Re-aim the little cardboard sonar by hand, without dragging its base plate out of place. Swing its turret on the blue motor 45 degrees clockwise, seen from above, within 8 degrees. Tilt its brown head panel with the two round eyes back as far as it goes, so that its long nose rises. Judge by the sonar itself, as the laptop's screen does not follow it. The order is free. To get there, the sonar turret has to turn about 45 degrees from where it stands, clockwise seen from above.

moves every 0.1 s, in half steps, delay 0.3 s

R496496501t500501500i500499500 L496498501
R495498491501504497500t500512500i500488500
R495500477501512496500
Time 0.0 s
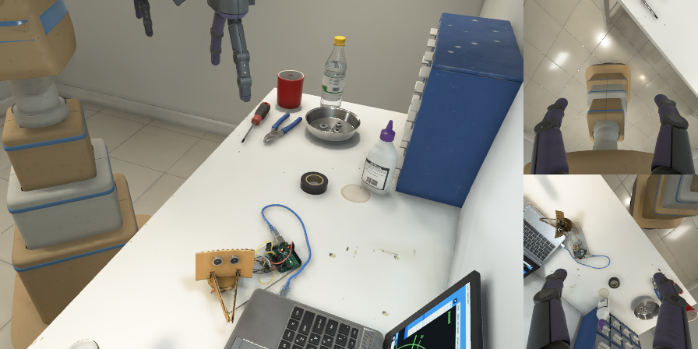C537 R487561406500600500461500592126t500426646i500574647e437477383 L429568499500600500539500408126t500575646i500426647e405491546

R492506456502522493500t500511499i500489499
R491512440505530490500t500507499i500490499
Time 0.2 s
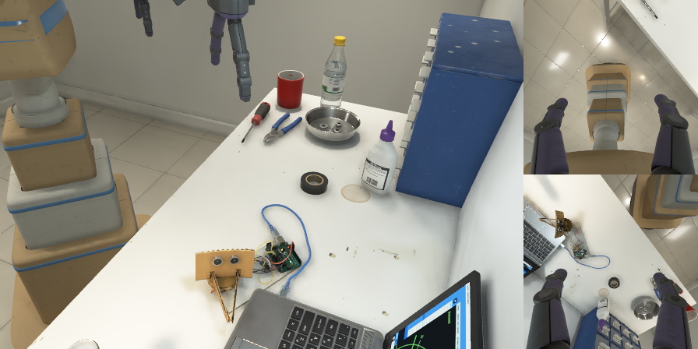C537 R487560406500600500462500592126t500426646i500573647e437477383 L429568499500600500539500408126t500575646i500426647e405491546

R489520432507536487500t500506500i500489500e465534438
R487526433505536488500t500505500i500488500e463532443
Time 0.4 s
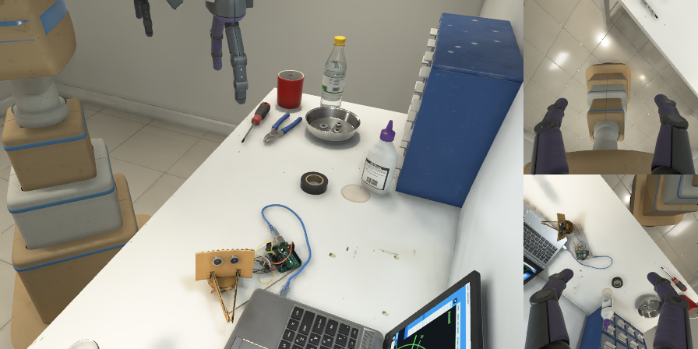C537 R487561403502600501467500594110t500437646i500563647e436478380 L429568499500600500539500408126t500575646i500426647e405491546

R486528437505536488500t500506500i500488500e465536448
R487530439505536488500t500507500i500489500e465544448
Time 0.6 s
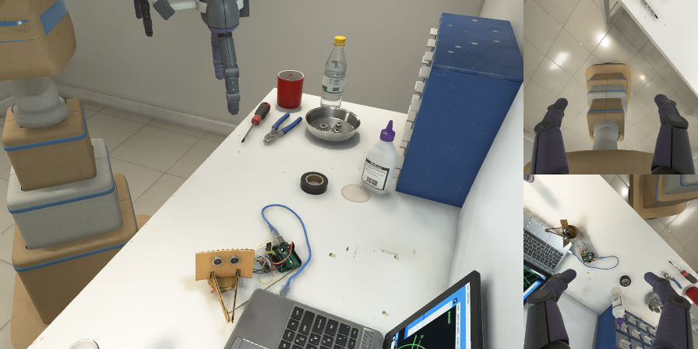C537 R486563395506600503479498598100t500441646i500557646e433481374 L429568499500600500539500408126t500575646i500426647e405491546

R488534441505536488500t500508500i500495500e463538457
R489538440505538488500t500508500i500496500e463536463
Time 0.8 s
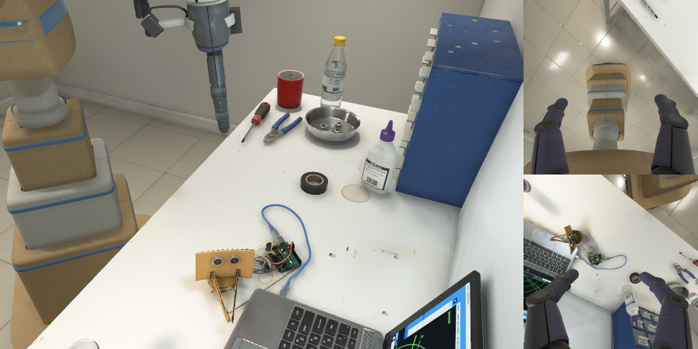C537 R485566388511599504492497600090t500444646i500550647e428484367 L429568499500600500539500408126t500575646i500426647e405491546

R488540443503536489500t500508500e466538467
R489544447503536489500t500501500i500491499e468534472
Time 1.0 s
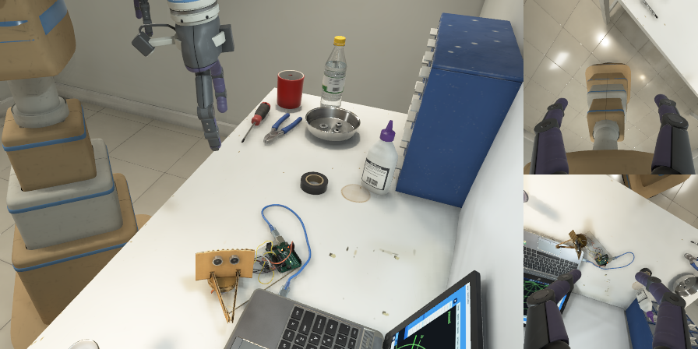C537 R484570381516599505506494600079t500448646i500544647e424489361 L429568499500600500539500408126t500575646i500426647e405491546

R492546450505536488500t500512499i500475495
R495548451505536488500t500504500i500495500
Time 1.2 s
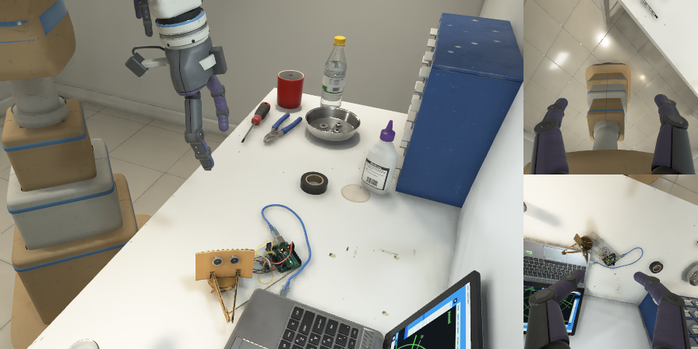C537 R484575375521598504519492598073t500453646i500543647e420493357 L429568499500600500539500408126t500575646i500426647e405491546

R498552454505536488500t500501500i500507501
R500556460505536488500
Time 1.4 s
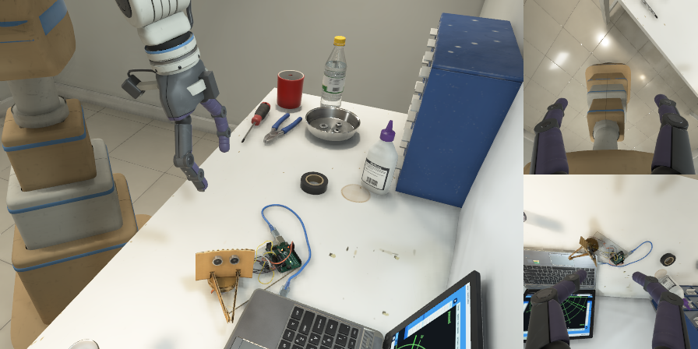C537 R483580369525597503532489594066t500455646i500538646e416497353 L429568499500600500539500408126t500575646i500426647e405491546

R503552470503532489500
R507544481503526491500i500504500
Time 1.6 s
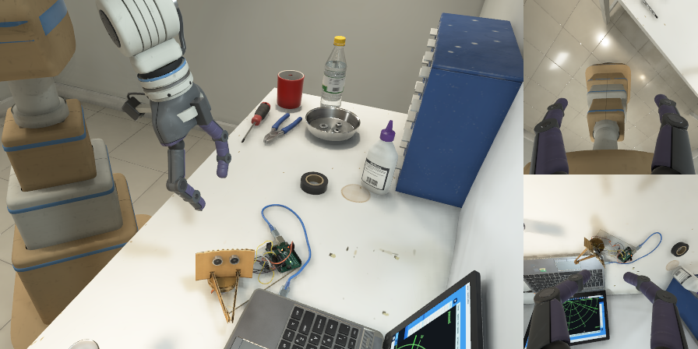C537 R483586364530596501544485589051t500462646i500529645e413499352 L429568499500600500539500408126t500575646i500426647e405491546

R506530492502518493500
R501516497501512496500
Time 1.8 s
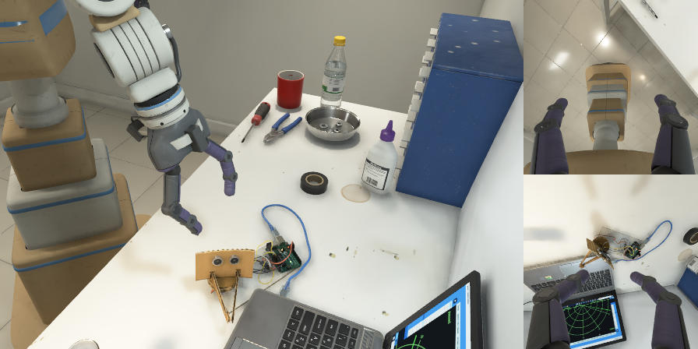C537 R484592359533594499554482582064t500458646i500539647e412501350 L429568499500600500539500408126t500575646i500426647e405491546

R500506500
hold
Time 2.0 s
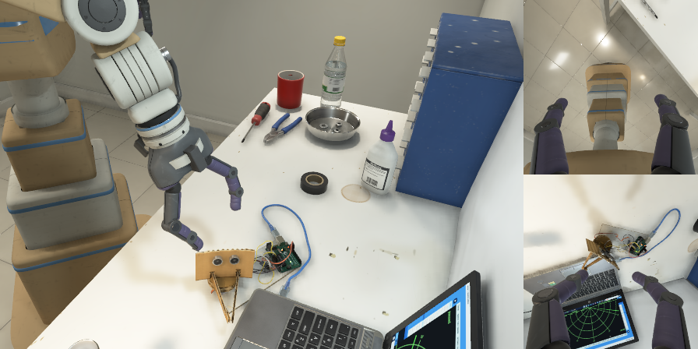C537 R485597358536593497561479576066t500458646i500541646e412504350 L429568499500600500539500408126t500575646i500426647e405491546

hold
hold
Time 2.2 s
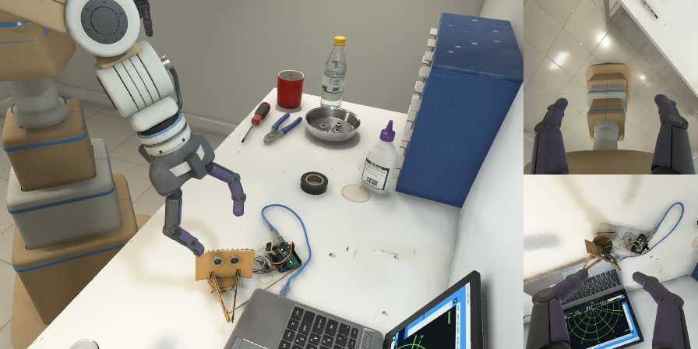C537 R485599357537593496563478574067t500458646i500541646e413505350 L429568499500600500539500408126t500575646i500426647e405491546

hold
R496496501
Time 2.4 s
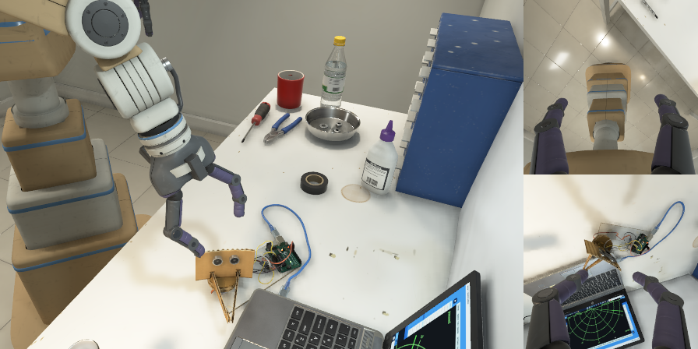C537 R485599357537593496563478574067t500458646i500541646e413505350 L429568499500600500539500408126t500575646i500426647e405491546

R494494502
hold
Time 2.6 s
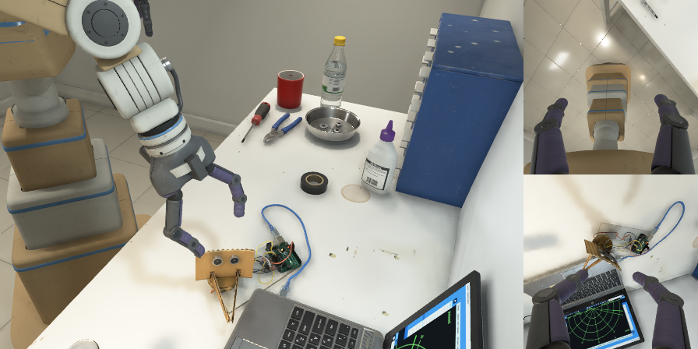C537 R486599357537593496563478574067t500458646i500541646e413505350 L429568499500600500539500408126t500575646i500426647e405491546

R497494503
hold
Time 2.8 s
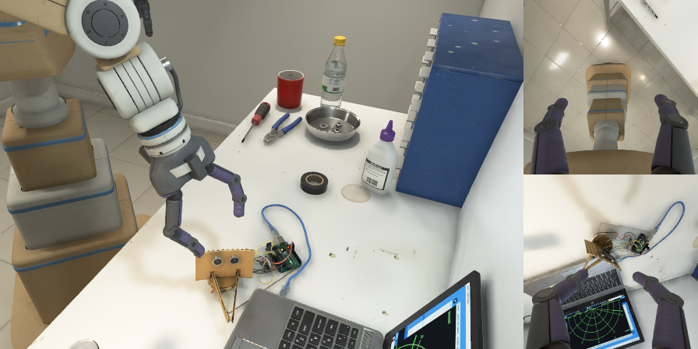C537 R485599357537593496563478574067t500458646i500541646e413505350 L429568499500600500539500408126t500575646i500426647e405491546

hold
R498518501502504499500
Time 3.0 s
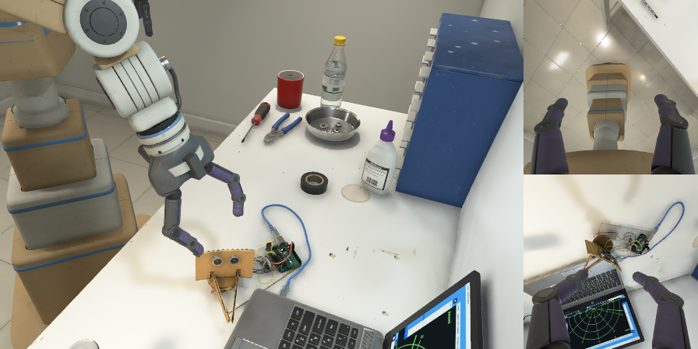C537 R485599357537593496563478574067t500458646i500541646e413505350 L429568499500600500539500408126t500575646i500426647e405491546

R500542500504510499500
R504552499506516498500
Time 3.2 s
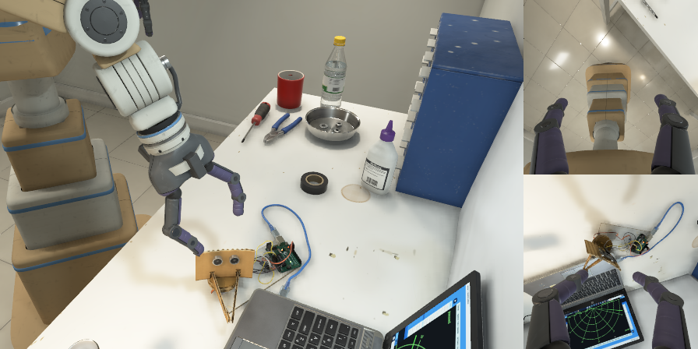C537 R485599358537593496563478574067t500458646i500541646e413505350 L429568499500600500539500408126t500575646i500426647e405491546

R506552498508522498500
R504540499512528498500
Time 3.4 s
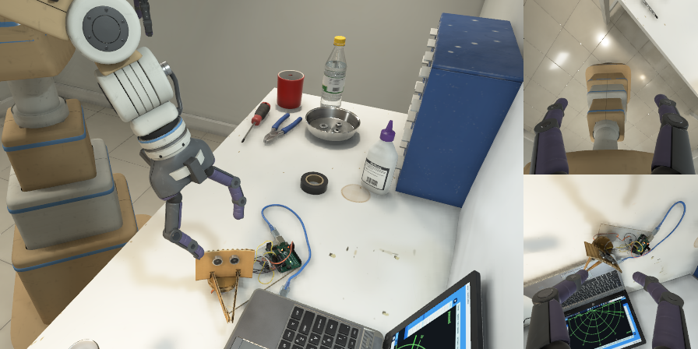C537 R485602357537593496565477573067t500458646i500541646e413506350 L429568499500600500539500408126t500575646i500426647e405491546

R500528500514534498500
R500514500512534498500
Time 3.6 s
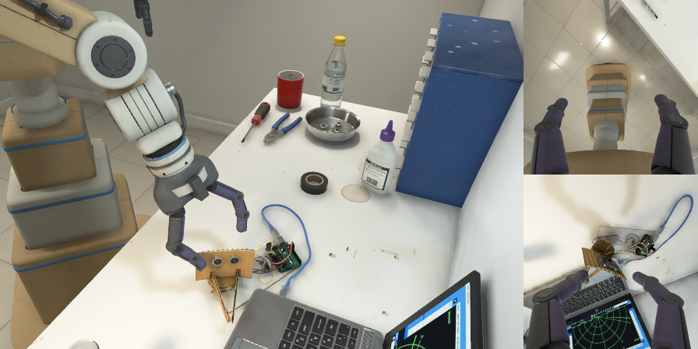C537 R486608357537593496569475568067t500458646i500541646e416509349 L429568499500600500539500408126t500575646i500426647e405491546

R498504501512530498500
R499500503512528498500
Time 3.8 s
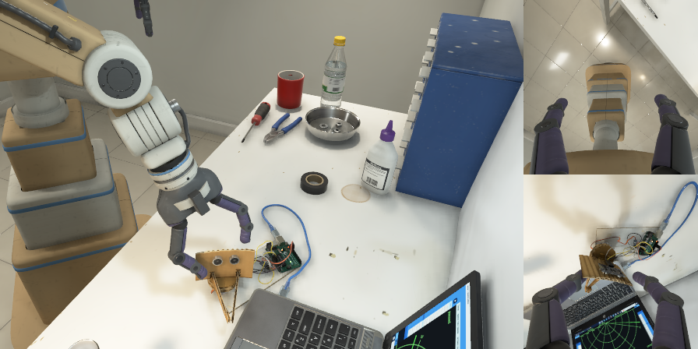C537 R487612357537593497576472558067t500458646i500541646e417512349 L429568499500600500539500408126t500575646i500426647e405491546

R496500501512528498500
R494500502510528499500
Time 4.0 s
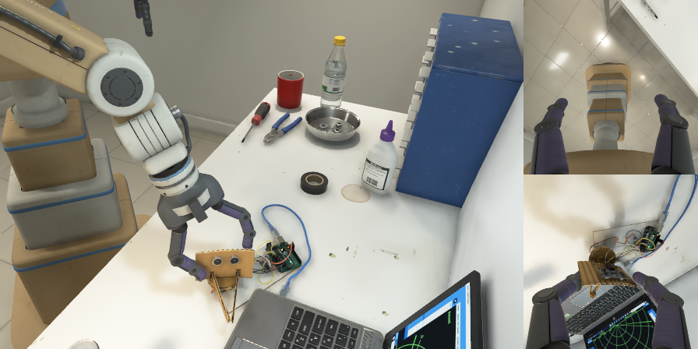C537 R487614357537593496583469547067t500458646i500541646e418514350 L429568499500600500539500408126t500575646i500426647e405491546

R494500502510528499500
R494500502510528499500
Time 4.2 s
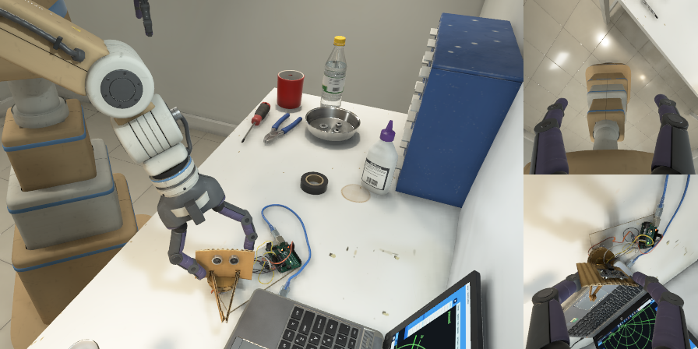C537 R487614357537593496587467536067t500458646i500541646e418514349 L429568499500600500539500408126t500575646i500426647e405491546

R496498501512528498500
R497498503512528498500
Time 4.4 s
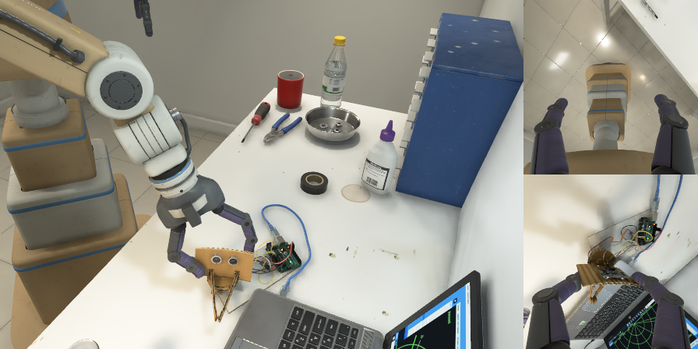C537 R487615357537593496590465526067t500458646i500541646e418514349 L429568499500600500539500408126t500575646i500426647e405491546

R497498503510528499500
R495498504510528499500
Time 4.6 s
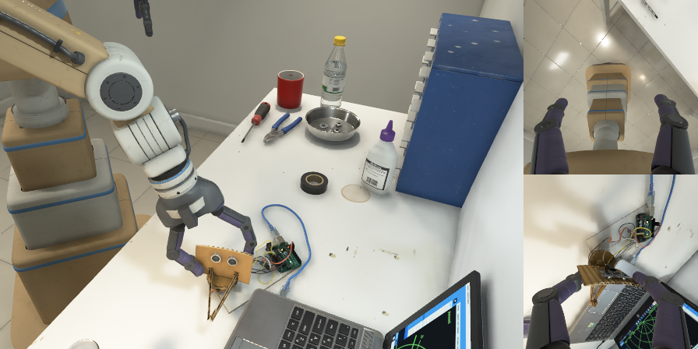C537 R486615357537593496592464514067t500458646i500541646e418515349 L429568499500600500539500408126t500575646i500426647e405491546

R494498502510526499500
R496498501510524497500
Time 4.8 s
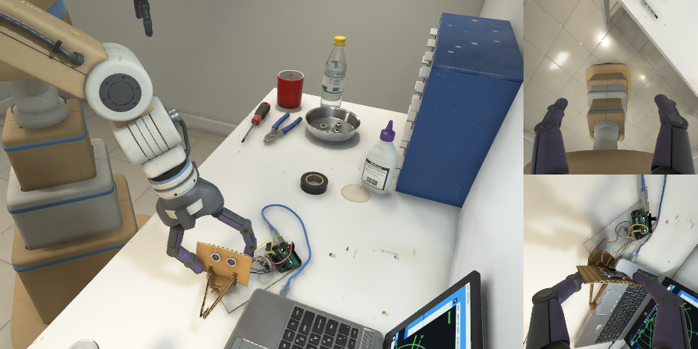C537 R486615357537593496593463503067t500458646i500541646e418515349 L429568499500600500539500408126t500575646i500426647e405491546

R496496501508518498500
R496496501504512499500
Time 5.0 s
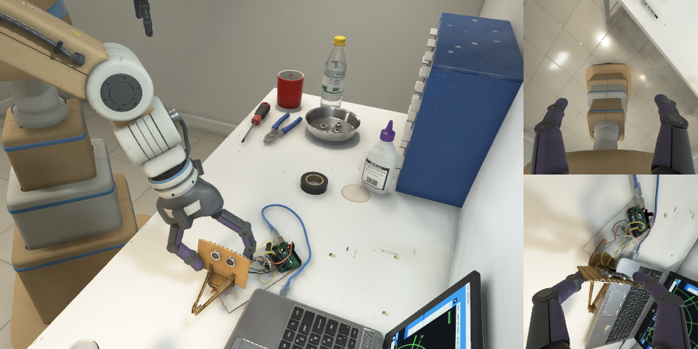C537 R486615357537593496592463491067t500458646i500541646e418515349 L429568499500600500539500408126t500575646i500426647e405491546

R498496501502508499500
R499496503502504499500
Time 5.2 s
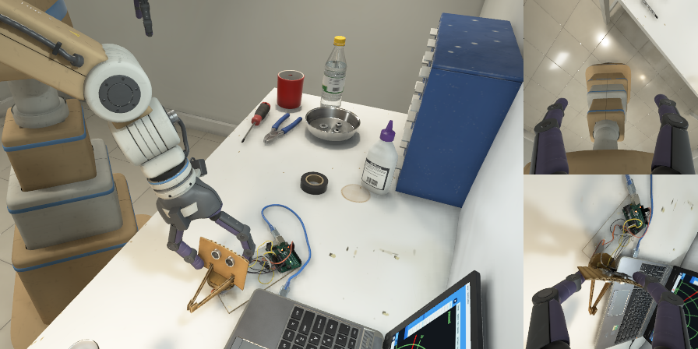C537 R486616357537593496591463482067t500458646i500541646e418515349 L429568499500600500539500408126t500575646i500426647e405491546

hold
hold
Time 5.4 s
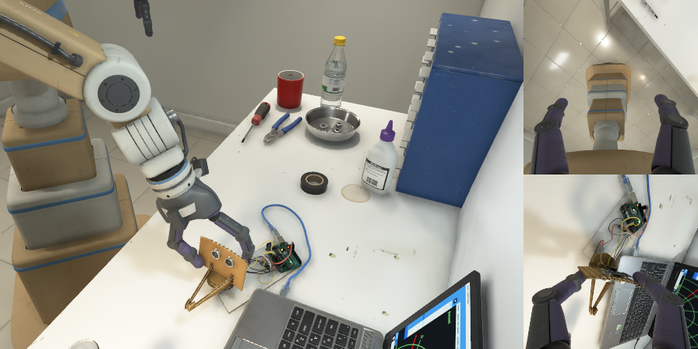C537 R486616357537593496590463479067t500458646i500541646e418515349 L429568499500600500539500408126t500575646i500426647e405491546

R501484504494486500500
R506468506488472502500
